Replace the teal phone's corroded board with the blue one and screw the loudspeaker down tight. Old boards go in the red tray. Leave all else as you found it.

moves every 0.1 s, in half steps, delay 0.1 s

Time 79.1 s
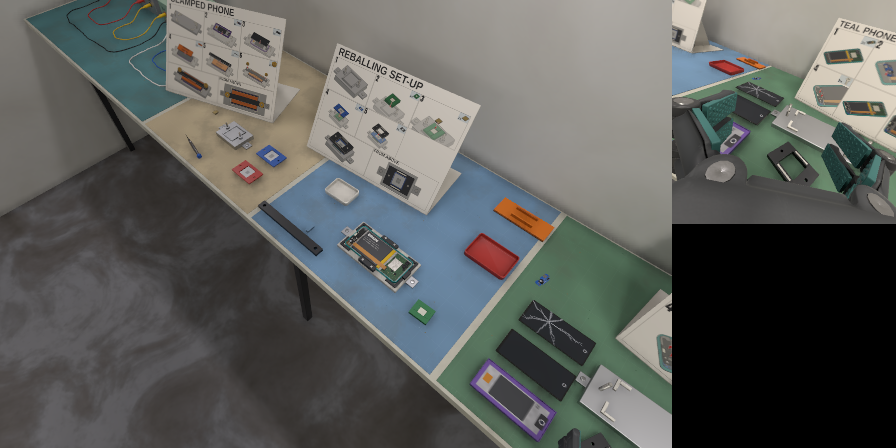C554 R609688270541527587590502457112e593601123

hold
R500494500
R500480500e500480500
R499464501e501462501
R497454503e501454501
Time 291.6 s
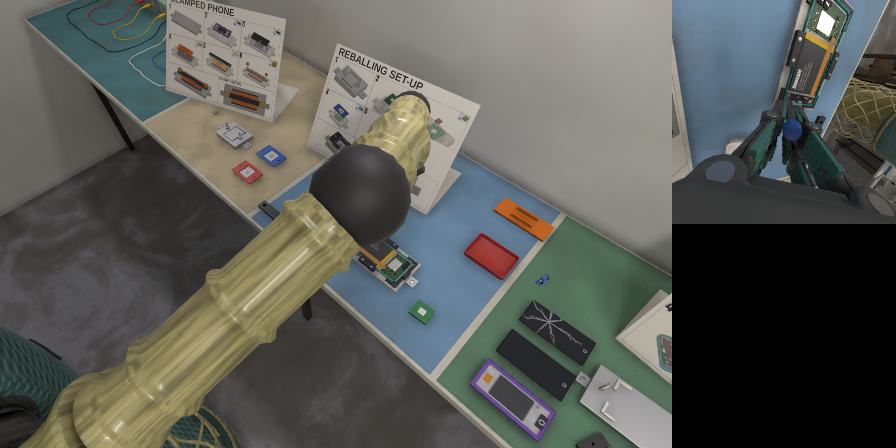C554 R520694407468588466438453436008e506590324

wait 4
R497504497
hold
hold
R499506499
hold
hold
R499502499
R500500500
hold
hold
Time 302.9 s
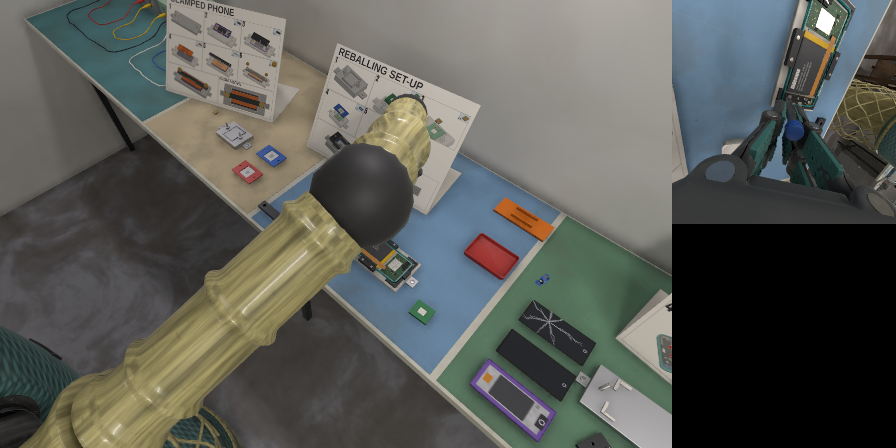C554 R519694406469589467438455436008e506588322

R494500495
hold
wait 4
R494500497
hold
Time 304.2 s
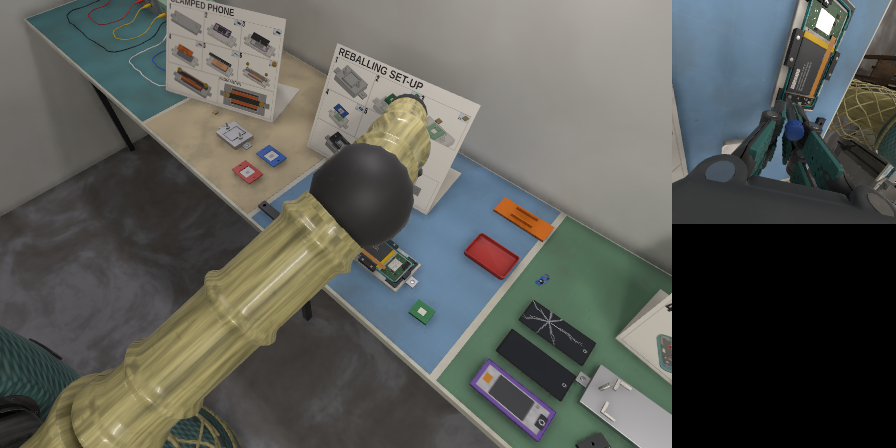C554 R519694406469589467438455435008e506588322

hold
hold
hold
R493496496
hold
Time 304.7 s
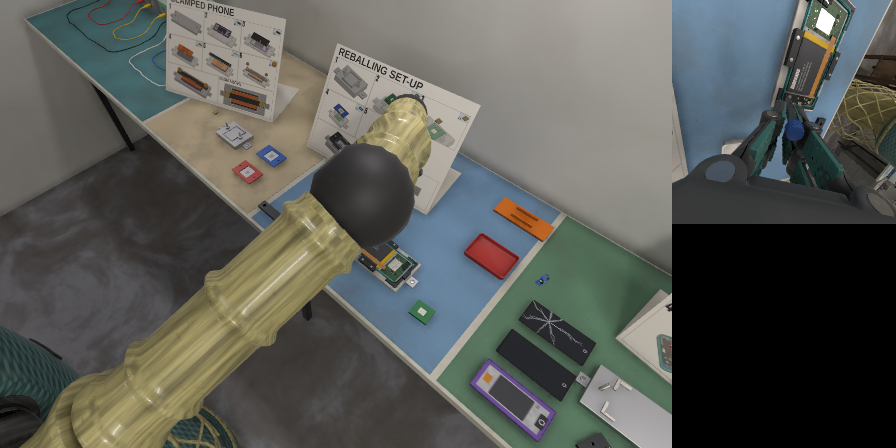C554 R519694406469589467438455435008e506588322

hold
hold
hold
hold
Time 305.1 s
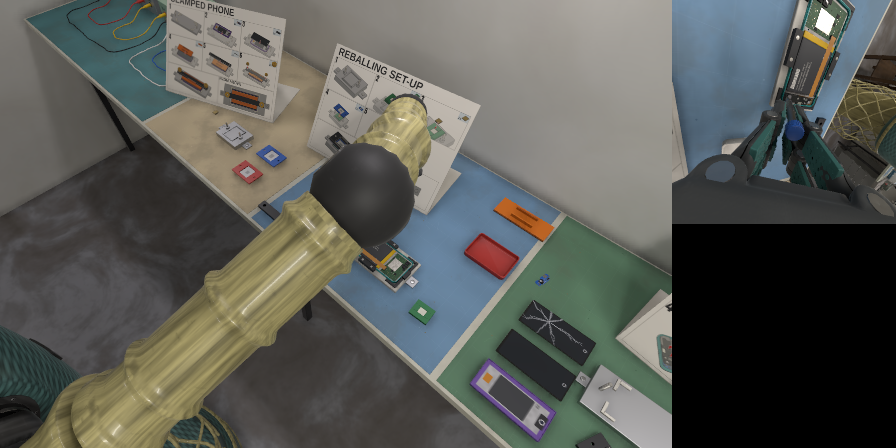C554 R518694406469589468438455435008e506588322

hold
hold
hold
hold
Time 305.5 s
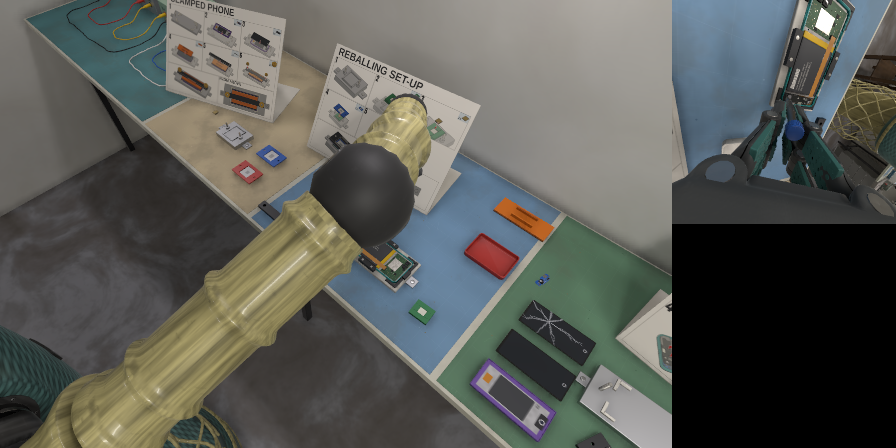C554 R518694406469589468438455435008e506587322

hold
hold
hold
hold
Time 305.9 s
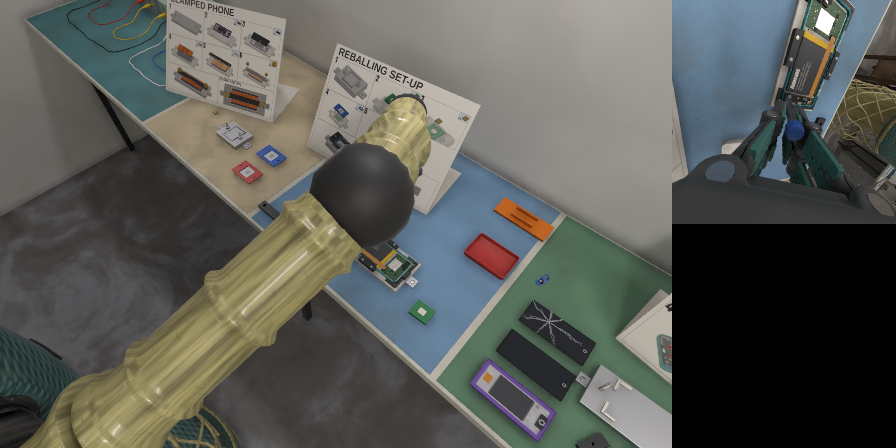C554 R518694406469589467438455435008e506587322

R493496496
hold
hold
hold
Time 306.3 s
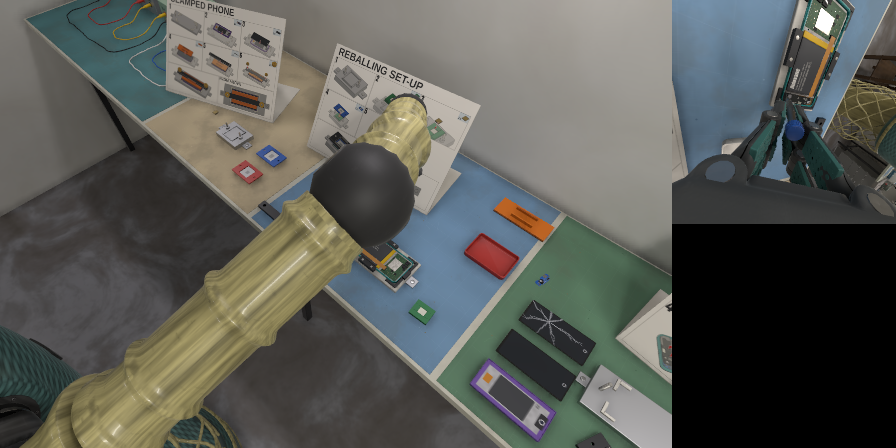C554 R518694406469590468438455435008e506587322

hold
R497498497
hold
R497498500
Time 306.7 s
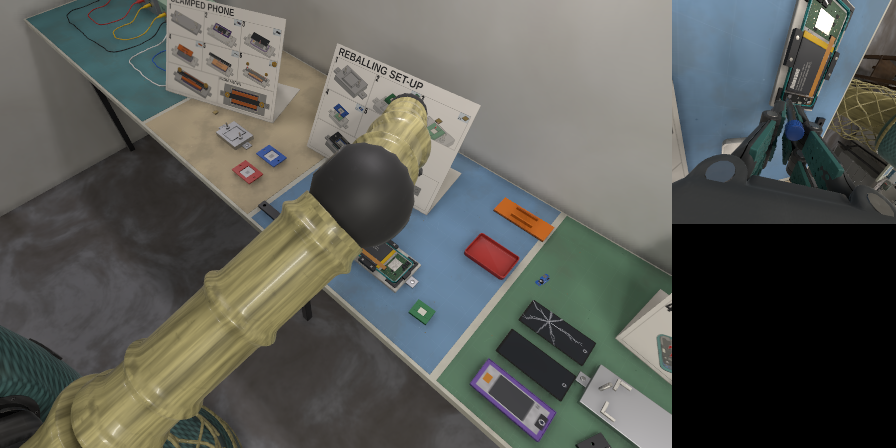C554 R519694406469589467438455435008e506588322

R499500501
R502500504
R503500503
R501500501499500501500
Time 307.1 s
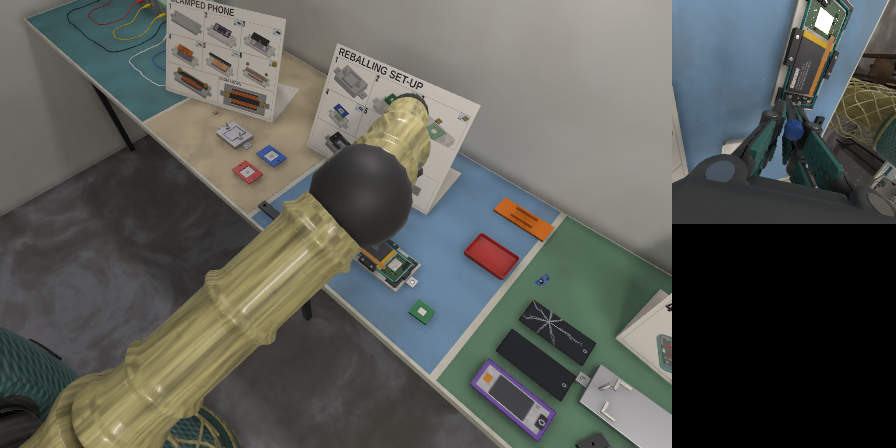C554 R519694406468589466438453436008e506589323

hold
R500500503
hold
hold
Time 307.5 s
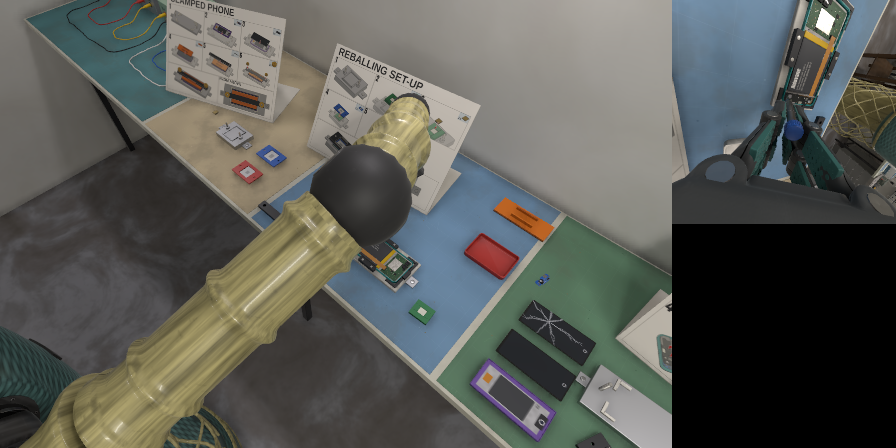C554 R519694407467588466439453437008e506590323

R501500501
hold
hold
R500498503
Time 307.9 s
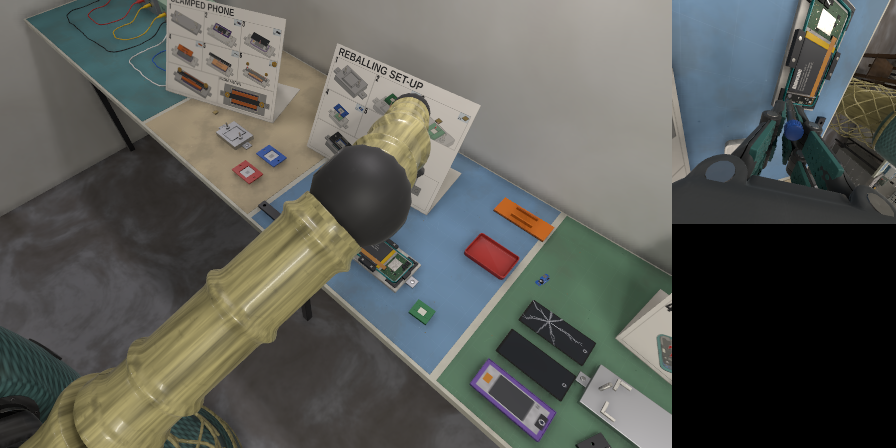C554 R520695407467588466439453437008e506590324

hold
R501498501
hold
R501498501
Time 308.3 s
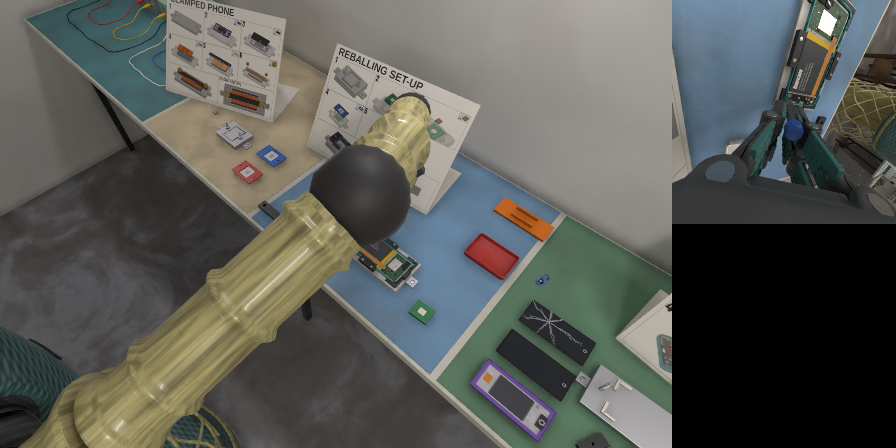C554 R520694407467588466439453437008e506591324

R500496503
R500494503
hold
R501494501
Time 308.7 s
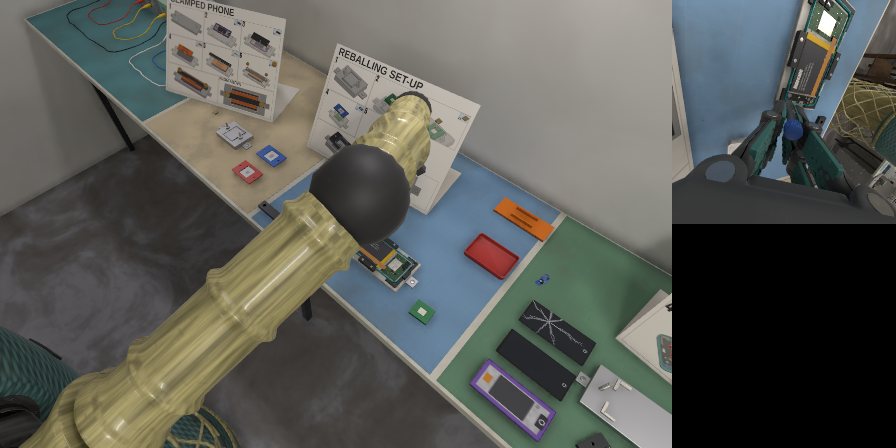C554 R520694408467588466439453437008e505591324

R501492501
R500488503
R500488503
R501492501
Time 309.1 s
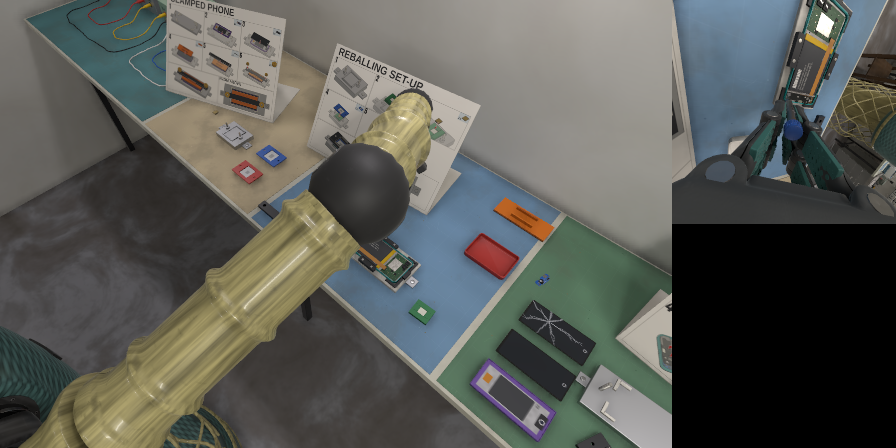C554 R521692408467588466439453437008e505590324

hold
hold
hold
R487494485514484497500
R475492468528468493500e518446427
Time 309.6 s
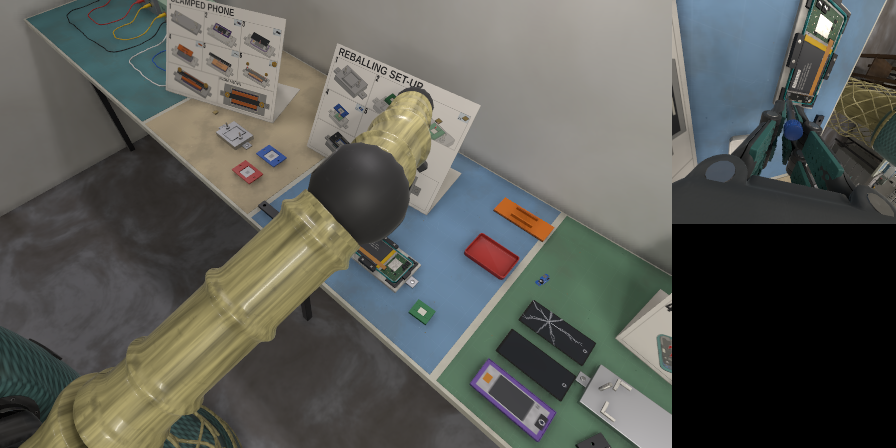C554 R521692408468589466440454435008e506588322

R465484452538454489500e523432399
R461482445542444484500
R458482445542442481500
R460484446537444480500
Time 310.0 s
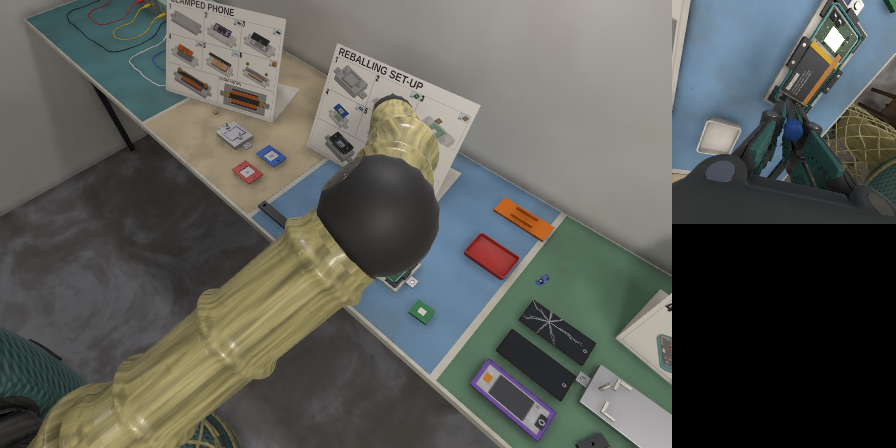C554 R513689398487598485466481408008e510573299

R467490453526458483500
R473500461514474488500
R479510470505486494500
R485512472e506500479
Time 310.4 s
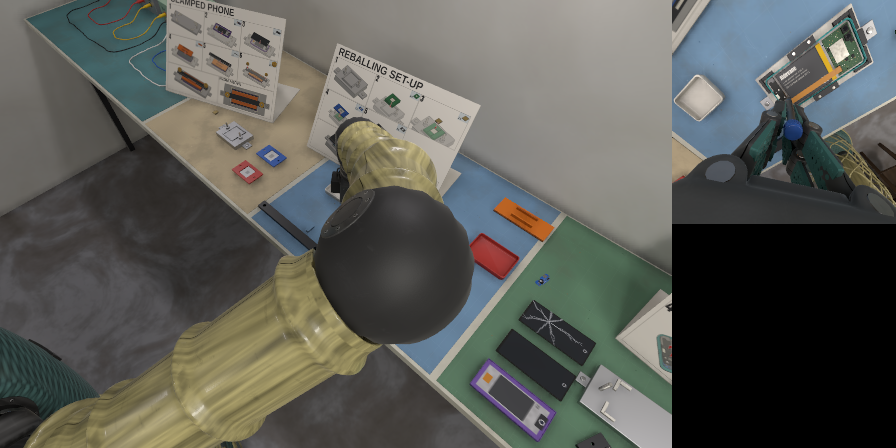C554 R507688388500600500492500400008e509565286

R491508483
R495502493
hold
hold
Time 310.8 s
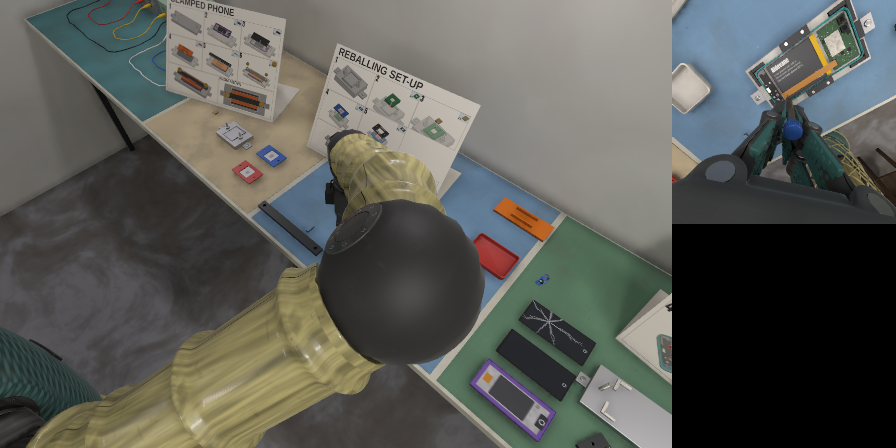C554 R505690385500600500493500400008e510566284

hold
hold
hold
hold
hold
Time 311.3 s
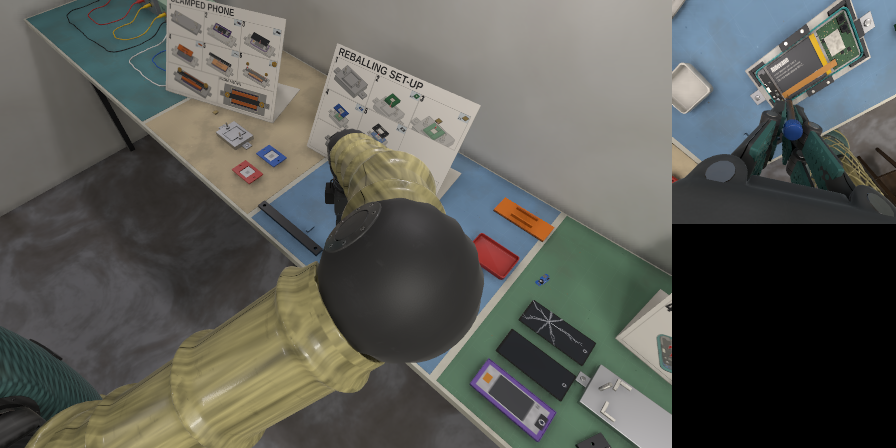C554 R505690385500600500493500400008e510566284

R500500500
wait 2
R500498506500524500500
R504498517500568500500
R508498524500598500500
R510498525499606499500e450466552
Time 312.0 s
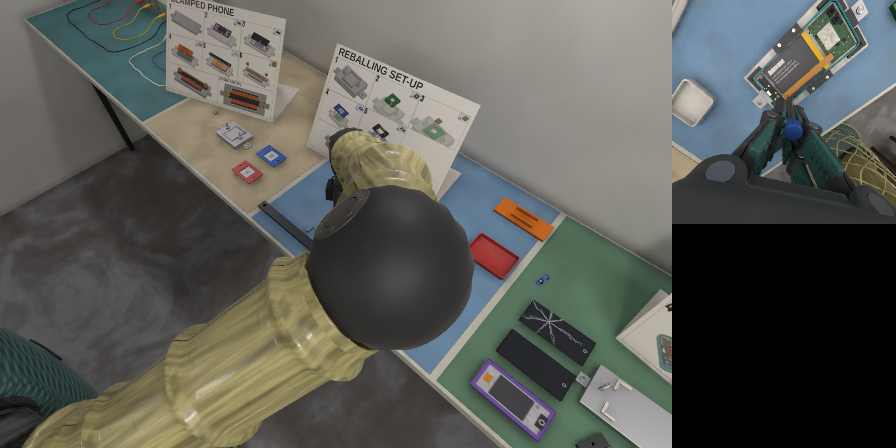C554 R506690387500600500460500408008e504561291

R515498522499608499500
R519500518500608500500
R519500515501608499500
R520498510499608499500
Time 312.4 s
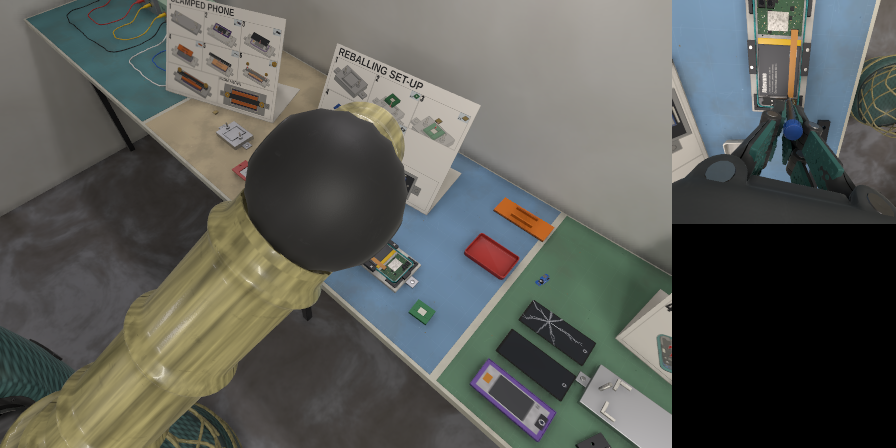C554 R510690392500600500406500466008e493555302

R521498506499608499500e448478545
R521500503500608500500
R521500498501606499500
R520498496500606497500
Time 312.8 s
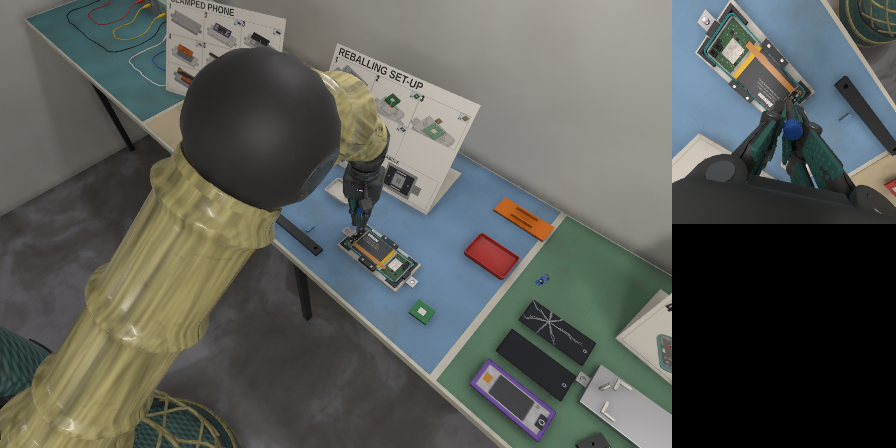C554 R514690393499600500411500545008e481551311

R514498494499608499500
R512500490500608500500
R509500487500606500500
R505500486499606499500e442494542
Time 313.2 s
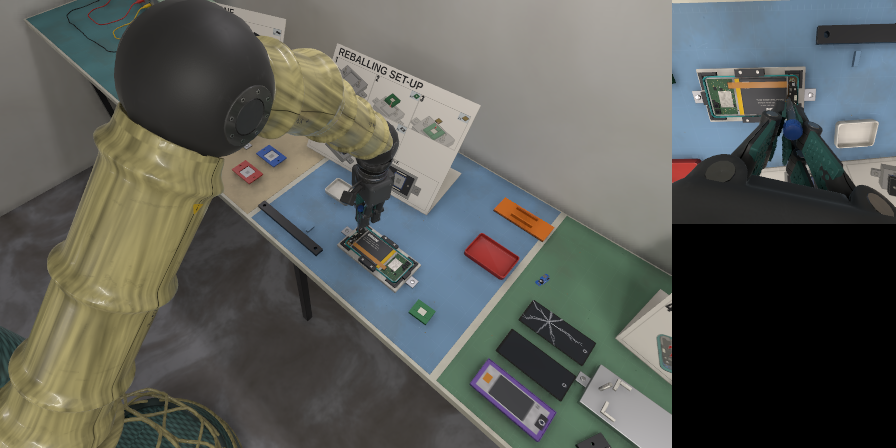C554 R518690391500600500472500596008e468548321

R501498487499608499500e438498544
R498500487499608499500
R495500487500606500500
R490500491500608500500
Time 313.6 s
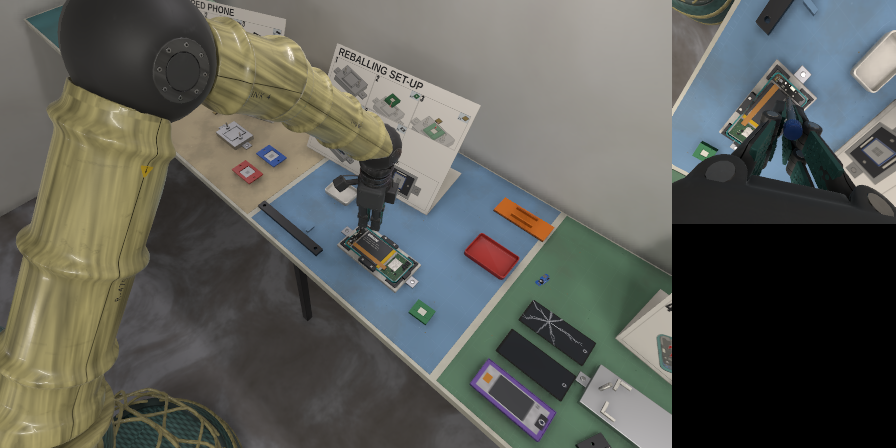C554 R518690389500600500541500591008e457548328

R486500492499608499500
R484500496499608499500
R487498499500582500500
R494500500500538500500
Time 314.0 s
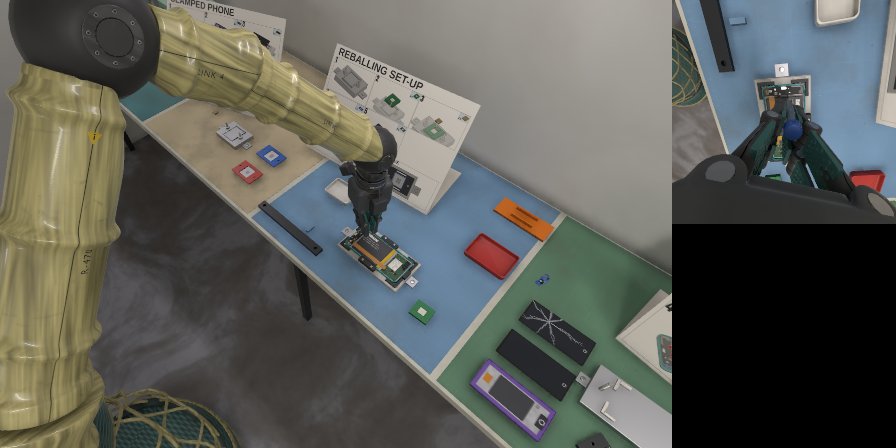C554 R515690387500600500597500525008e439551341

hold
hold
R499498499500500500500
R499498499
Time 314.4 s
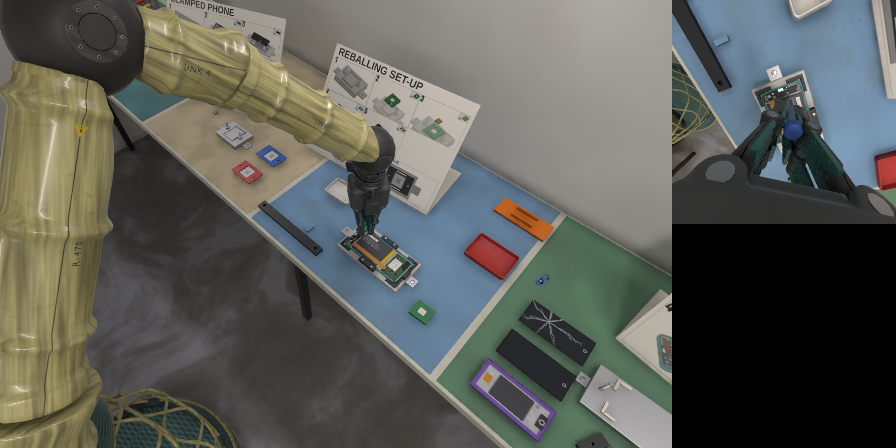C554 R515690387500600500599500515008e438552342

hold
hold
R500500503
R499500504
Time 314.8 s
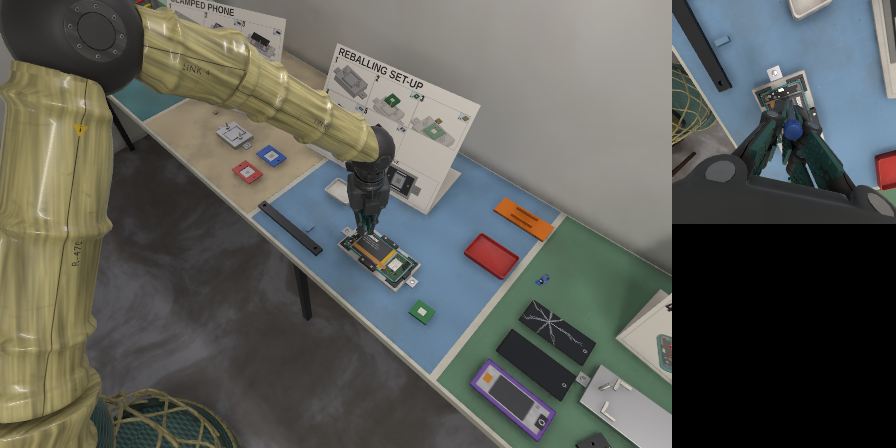C554 R515690387500600500599500515008e438552342

R499500504
hold
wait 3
R499500499
R499502499
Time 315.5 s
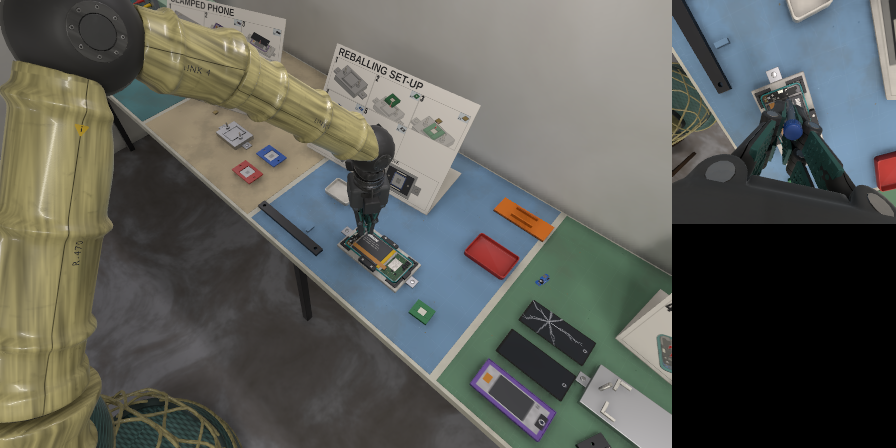C554 R515690388500600500599500515008e438552342

hold
R500502500
hold
hold
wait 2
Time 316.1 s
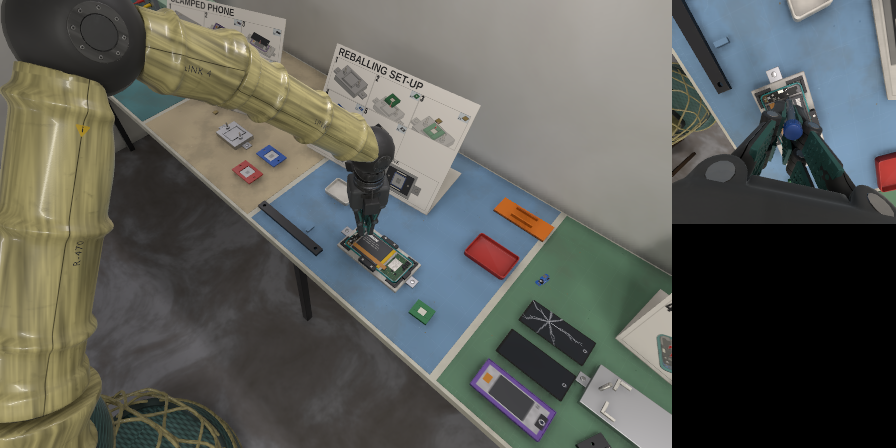C554 R515691388500600500599500515008e438552342

R500500500500492500500
R503502503500476500500
R506502503500466500500
R507502504500462500500
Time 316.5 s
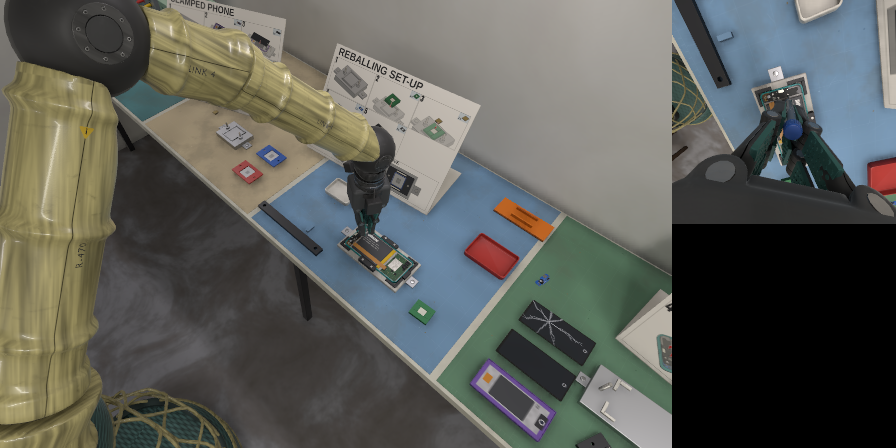C554 R515691388500600500595500530008e441552341

R507500504500462500500
R504500504500462500500
R504502504500462500500
R506502503500462500500
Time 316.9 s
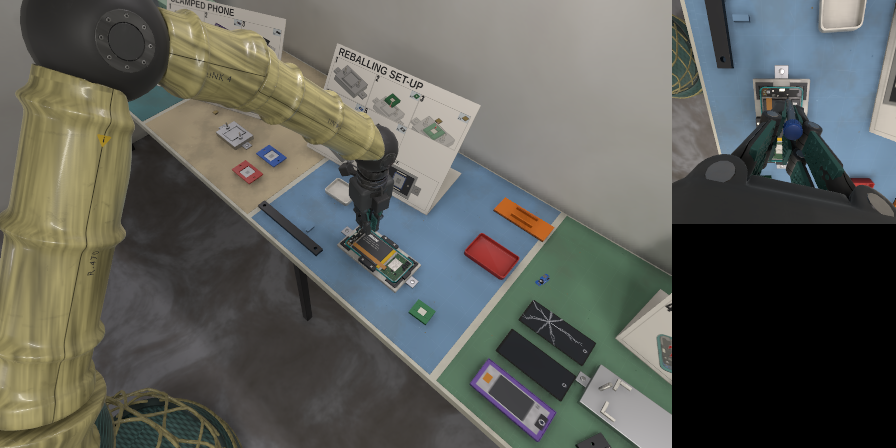C554 R517691389500600500583500556008e447551337

R506502503500462500500
R504502504500462500500
R504502504500462500500
R506502505500462500500
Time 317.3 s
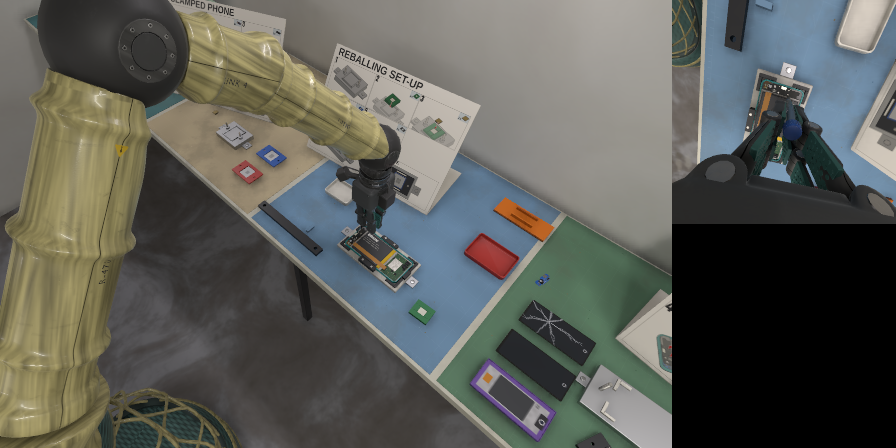C554 R518691390500600500564500577008e452550334

R505502507500462500500
R503502508500462500500
R500502508500462500500
R500502508501462499500
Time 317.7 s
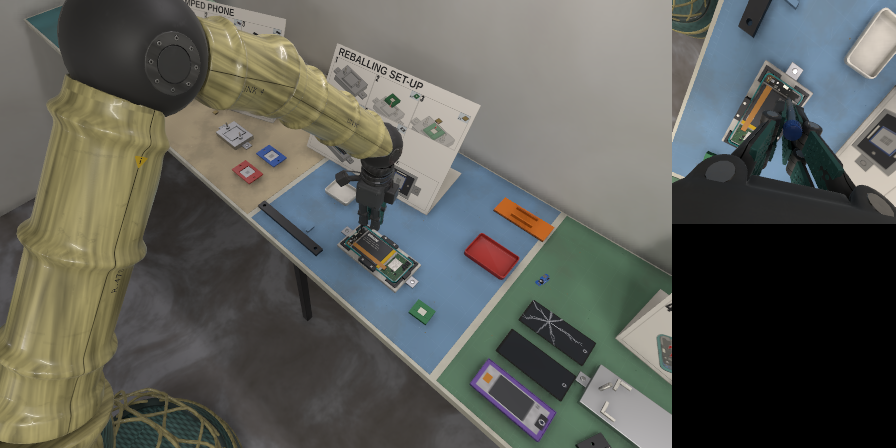C554 R519691391500600499539501592008e457550331

R502502507503462500500
R502502507501462501500
R502502507500462500500
R500502508500462500500
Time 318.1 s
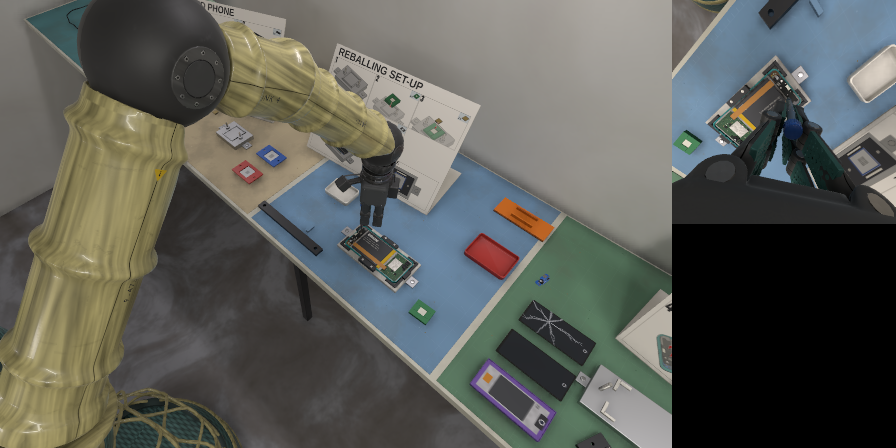C554 R519691393500600500511500599008e463550327

R499502507500462500500
R499500507501462499500
R498502509501462499500
R498502509500462500500
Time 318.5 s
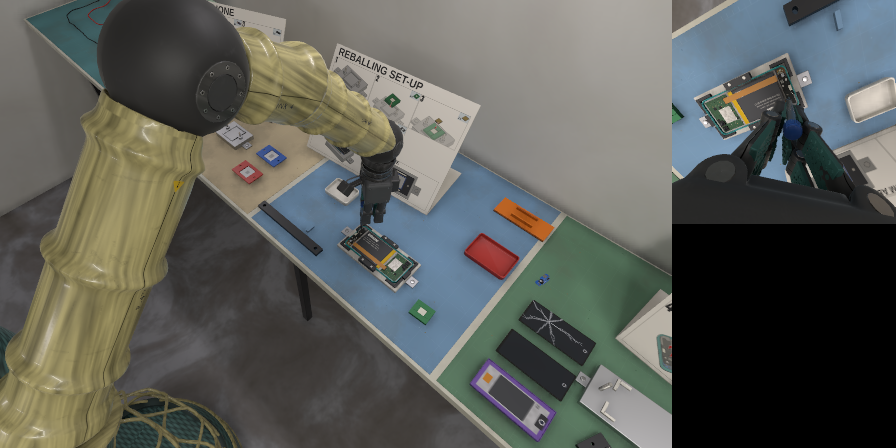C554 R519691394500600500482500598008e467550325

R496502507500462500500
R497500506501462501500
R496502507501462501500
R496500507500464500500
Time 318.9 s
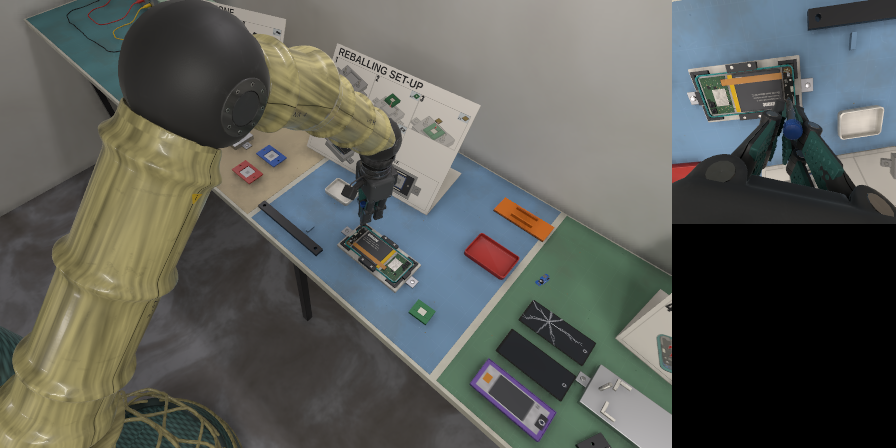C554 R519691395500600500458500591008e471551322

R495500506501464499500
R495502506501462499500
R495502506501462501500
R495500506501462501500
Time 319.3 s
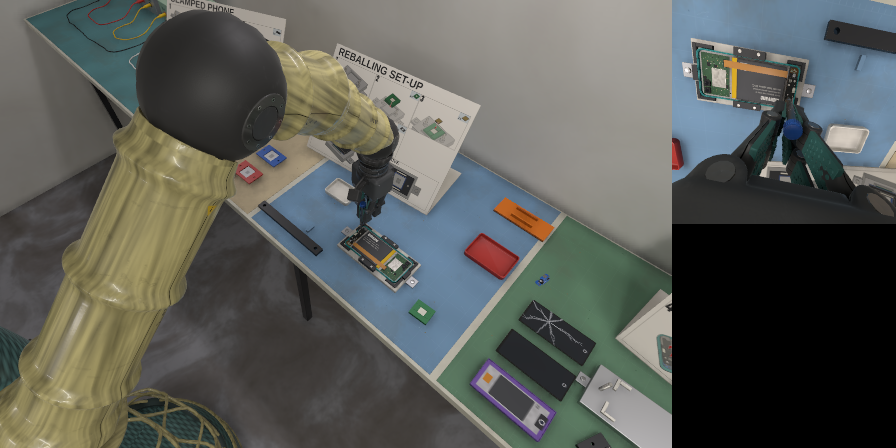C554 R518691397500600500432500573008e476552319

R495502506500462500500
R493502505500462500500
R493500505500462500500
R493502502501462501500
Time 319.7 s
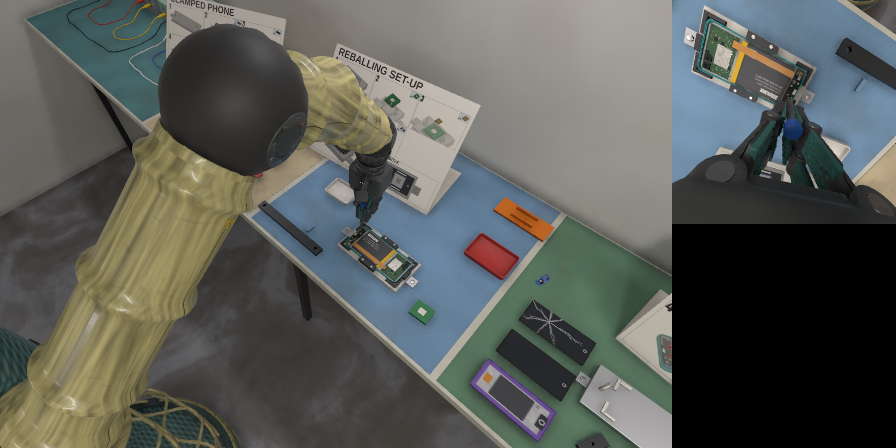C554 R516691398500600499414500550008e480553316

R493502502501462501500
R492502503500462500500
R492502503500464500500
R493502502500464500500
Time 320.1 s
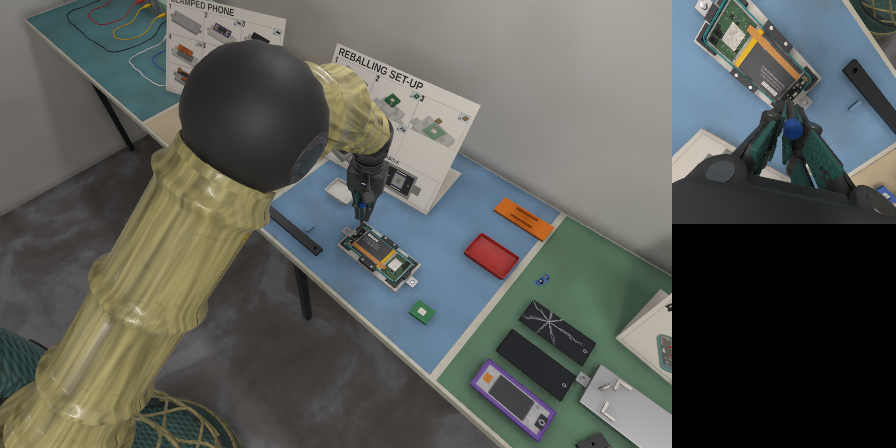C554 R515691399500600499403500524008e484554313

R494502500501470501500
hold
hold
hold
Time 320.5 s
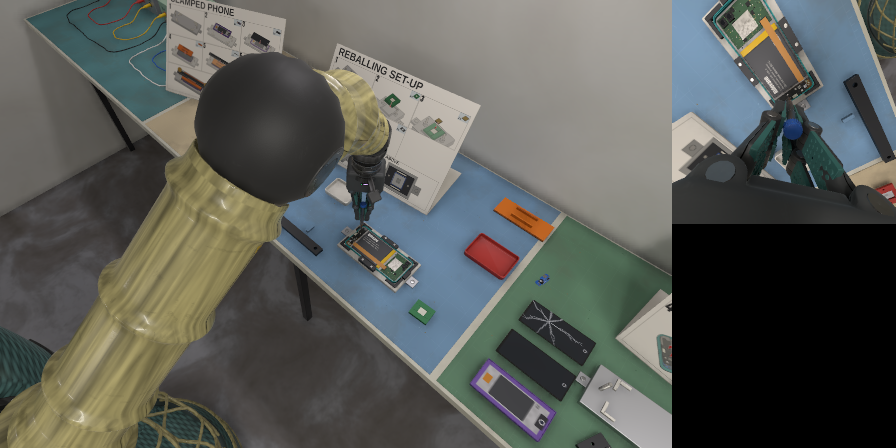C554 R514691399500600500401500511008e486555312

R497502500500492500500
R494500500500476500500
R492502500500466500500
R493502499500462500500
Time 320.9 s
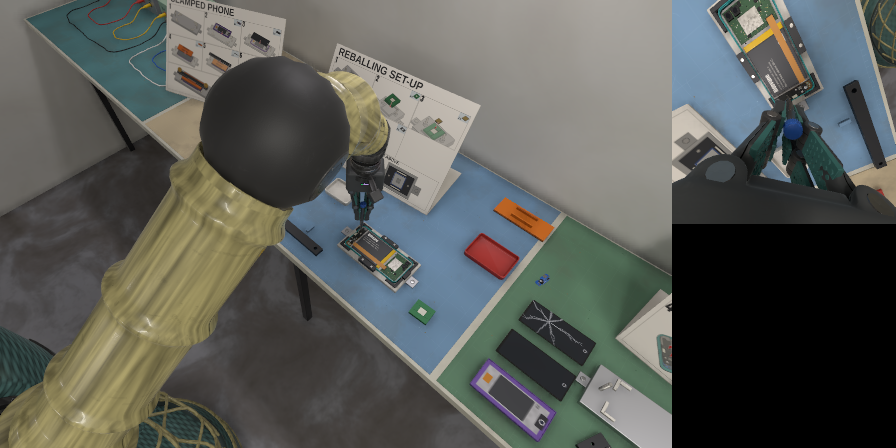C554 R513691399500600500400500495008e488556310

R491502498500462500500
R491502498501462501500
R491502498501460501500
R491502498500460500500
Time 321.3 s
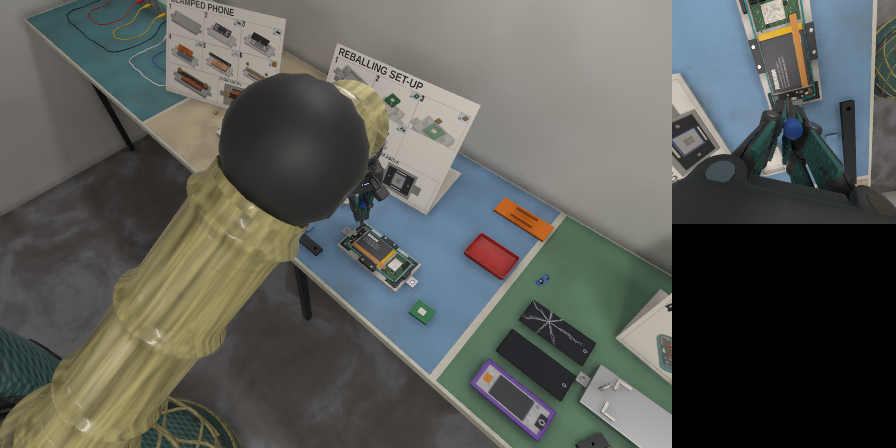C554 R512691398500600500406500466008e492558307

R491502498500462500500
R493502496501462501500
R494500495501462501500
R494502495499462501500
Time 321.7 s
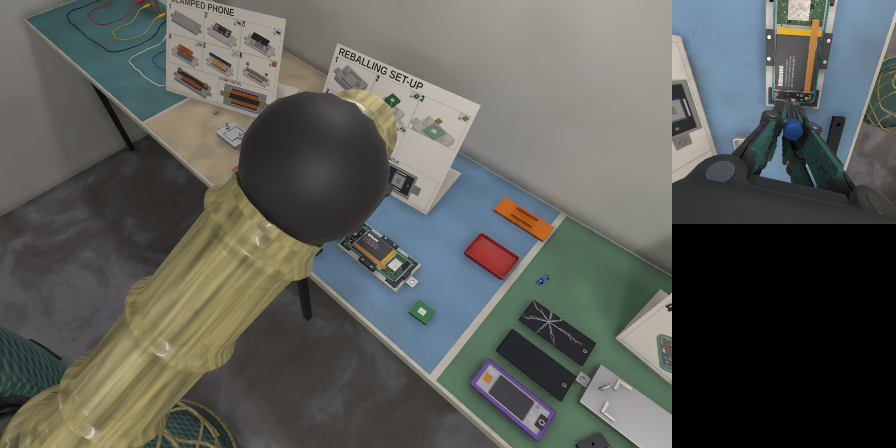C554 R510691397500600500420501440008e496559304

R493502496499462501500
R493502496500462500500
R494502495501462501500
R495502493501460501500
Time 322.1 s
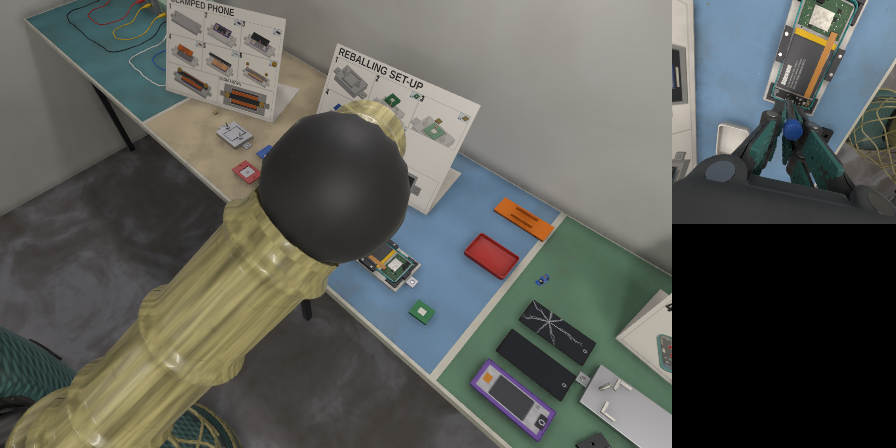C554 R509691397501600500437500422008e499561301

R495502493500460500500
R495502493500462500500
R495502493499462501500
R495502493499462501500
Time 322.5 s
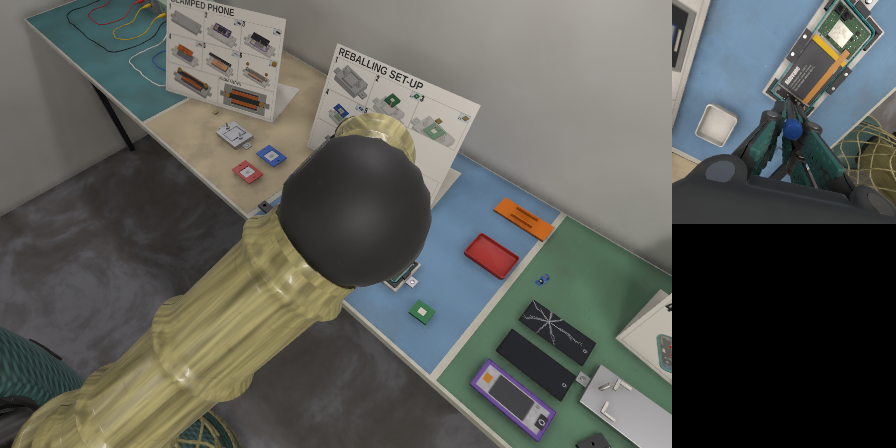C554 R508691395500600500466500406008e504564297

R497502492501462501500
R497502492501462501500
R498502493500470500500
R500502497499486501500
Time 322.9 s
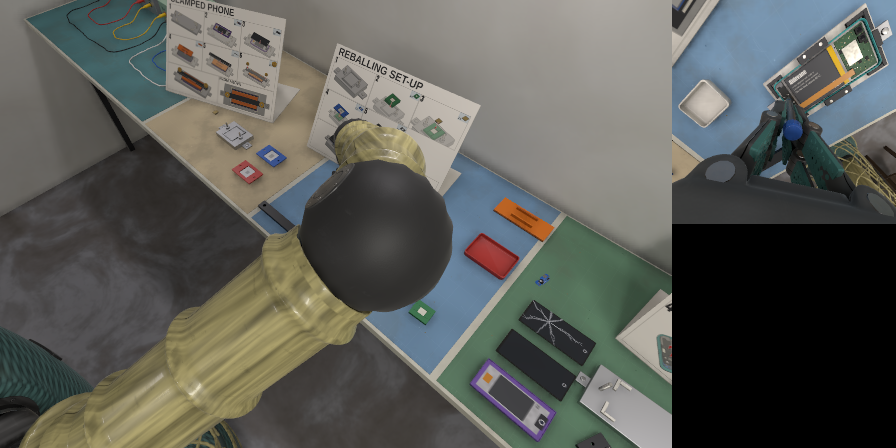C554 R508691393501600501493501400008e507566293

hold
hold
R499500499500492500500
R498500496500482500500
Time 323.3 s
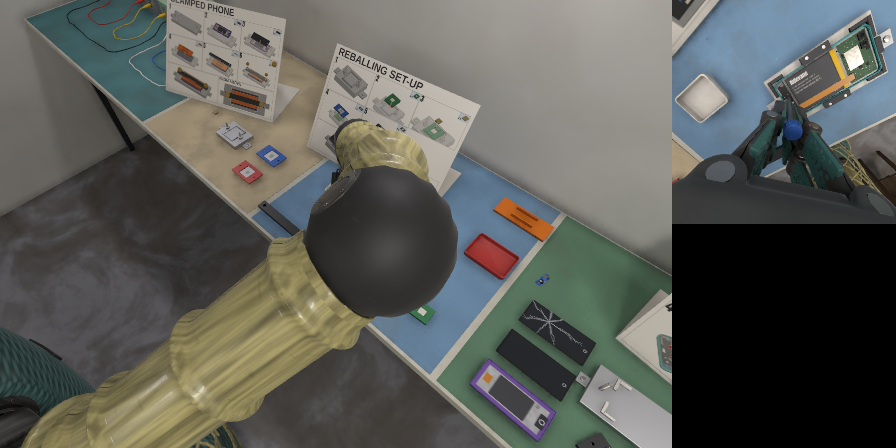C554 R508691393500600500497500400008e508567293

R498500496500480500500
R498500496500480500500
R498500496499480501500
R498498496499480501500
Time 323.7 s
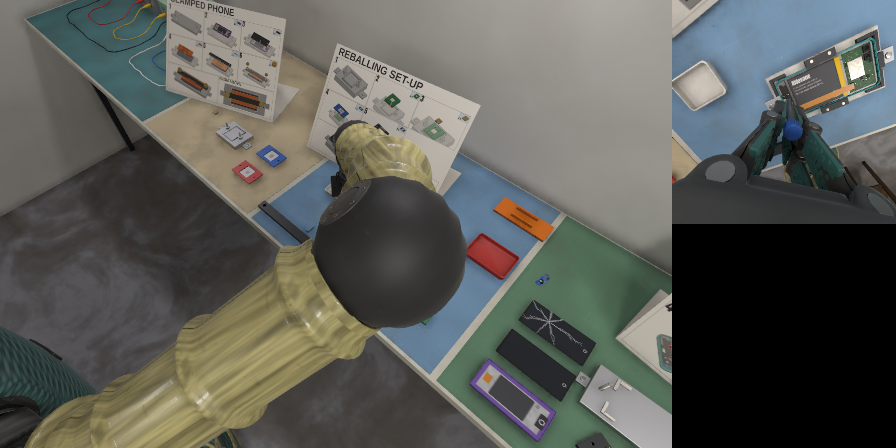C554 R508691392500600500511500401008e509568291

R497498494500480500500
R496498496500484500500
R494498497500488500500
R494498497499488501500
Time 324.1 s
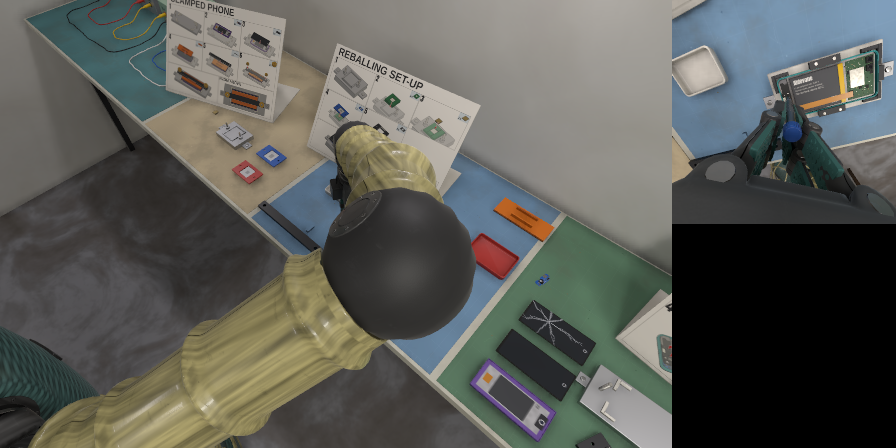C554 R507691391500600500525500403008e511569289

R496498496499492501500
R497498497500494500500
R496496499
R497494497500502500500
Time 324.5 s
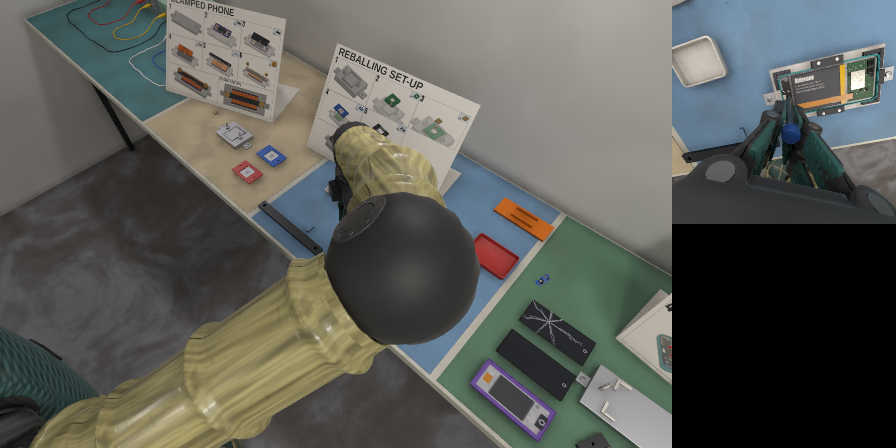C554 R507690391500600500530500405008e511569289

R495496487500520500500e497492492
R492498479500538500500e491482489
R490498475500546500500e484474491
R492496476500544500500e483472492
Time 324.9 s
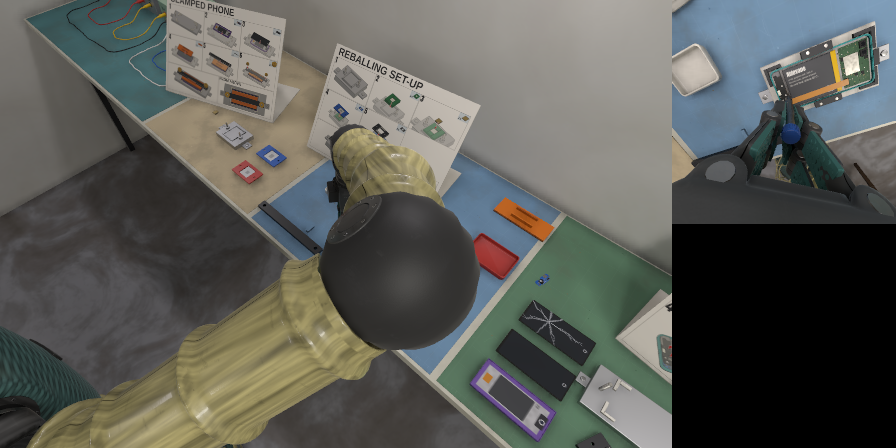C554 R506690387500600500507500400008e509566287

R495496485500528500500e488484495
R498498493499510499500e496494499
hold
hold
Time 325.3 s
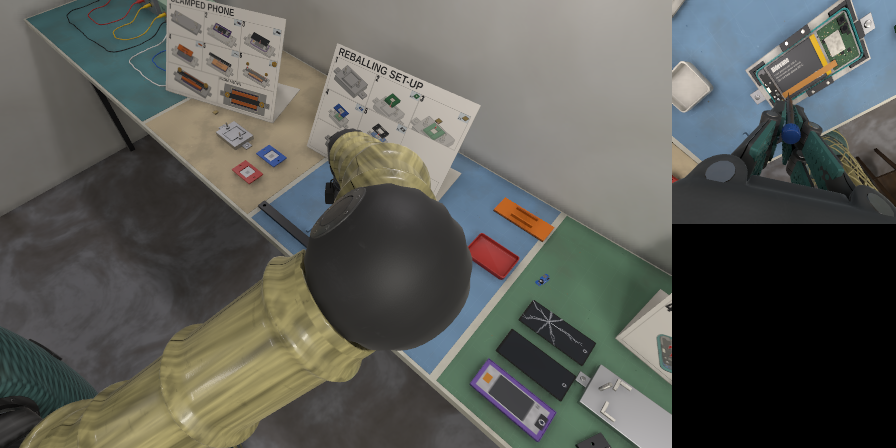C554 R505690385500600500494500400008e508564286

hold
hold
hold
R497468503501500501500
R489440512503504506500
